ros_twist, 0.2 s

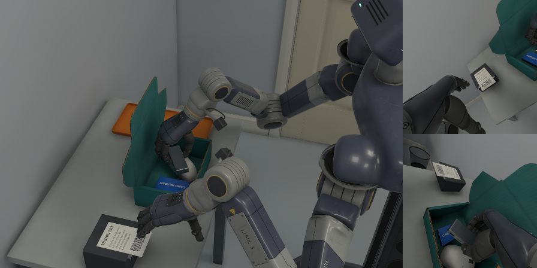R 510 6 109, 1 -6 -100, 80 61 -3, 31, tips 15 24 124, 21 71 125, 4 70 125, -13 69 122, -27 68 109. L 419 327 210, 0 0 -100, -100 0 0, 96, tips 15 12 123, 21 -106 124, 4 -106 125, -13 -107 122, -28 -104 102. Base. Camera 184 1006 1121, 19 -72 -66, -96 -26 1

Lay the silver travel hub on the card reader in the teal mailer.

right_twist: {linear: {x: 0.002, y: 0.058, z: -0.019}, angular: {x: 0.00, y: 0.00, z: 0.73}}
right_gripper: {position: 0.016}
right_thumb: {thumb_x: 0.000, thumb_y: 0.000, thumb_z: 0.000}
right_index: {index_x: 0.000, index_y: 0.000, index_z: 0.000}
right_middle: {middle_x: 0.000, middle_y: 0.000, middle_z: 0.000}
right_ring: {ring_x: 0.000, ring_y: 0.000, ring_z: 0.000}
right_little: {little_x: 0.000, little_y: 0.000, little_z: 0.000}
left_twist: {linear: {x: 0.000, y: 0.000, z: 0.000}, angular: {x: 0.00, y: 0.00, z: 0.00}}
left_gripper: {position: 0.096}
left_thumb: {thumb_x: 0.000, thumb_y: 0.000, thumb_z: 0.000}
left_index: {index_x: 0.000, index_y: 0.000, index_z: 0.000}
left_middle: {middle_x: 0.000, middle_y: 0.000, middle_z: 0.000}
left_ring: {ring_x: 0.000, ring_y: 0.000, ring_z: 0.000}
left_little: {little_x: 0.000, little_y: 0.000, little_z: 0.000}
cmd_vel: {linear: {x: 0.000, y: 0.000}, angular: {z: 0.00}}
